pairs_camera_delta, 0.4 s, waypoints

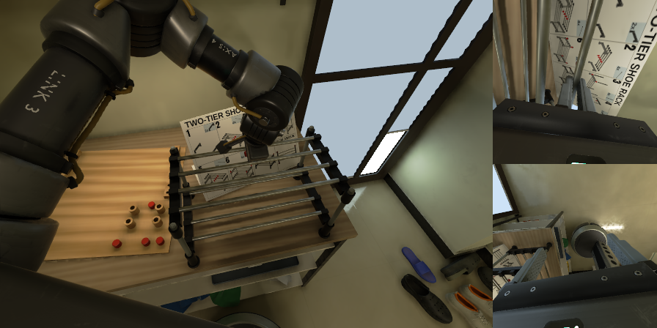R 482 86 337, 0 65 76, 34 71 -61, 110. L 9 -48 641, -11 17 98, -18 -97 14, 11. Head 13 49. Camera 706, 0 -65 -76

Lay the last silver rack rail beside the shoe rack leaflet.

R: position x=+0 y=+0 z=+0 | L: position x=+0 y=+3 z=+3 grip=-10
